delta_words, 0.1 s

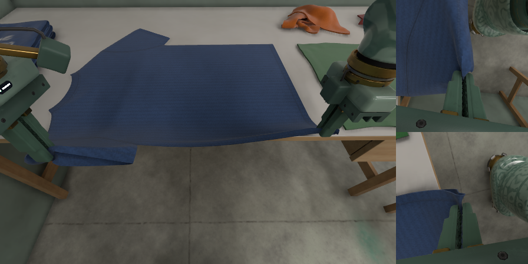R 265 301 223, 0 99 -12, 1 -12 -99, 4. L -227 232 132, 0 99 -15, 1 -15 -99, 3. Base. Head 0 54. Camera 1167, 0 81 58, 100 0 0

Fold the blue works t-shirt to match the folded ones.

R up 6 away 10 tipnear 2 close 1 L up 23 away 25 tipaway 4 close 2 B500500500 E500501
